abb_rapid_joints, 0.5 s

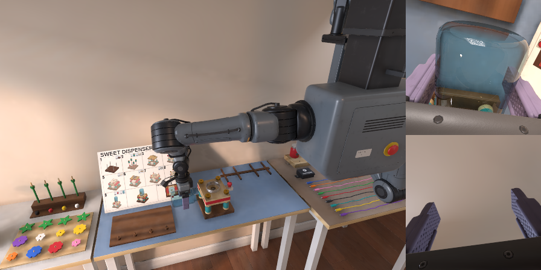R joints -10 6 1 138 -2 -20 -23, 513 -245 473, 95 6 30, 10 87 -49, 94. L joints 75 84 -112 100 -53 -8 18, 319 525 65, 1 1 -100, 100 7 1, 82. Torso joints 508. Base. Camera -555 608 845, 88 -19 -44, -22 -98 -2
T_ROB_R: MoveAbsJ [-10.0,6.0,1.1,138.1,-2.0,-20.0,-23.2], vmax, fine, tool0;
T_ROB_R: g_MoveTo 94.0;
T_ROB_L: MoveAbsJ [74.5,84.2,-111.9,100.3,-53.2,-8.2,18.0], vmax, fine, tool0;
T_ROB_L: g_MoveTo 82.1;
Set_torso [507.7];
Set_base [0.0,0.0,0.0];

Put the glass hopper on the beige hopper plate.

T_ROB_L: MoveAbsJ [80.9,89.7,-102.5,115.0,-72.8,-17.6,10.4], vmax, fine, tool0;
T_ROB_L: g_MoveTo 65.5;
Set_base [-0.1,0.0,0.0];
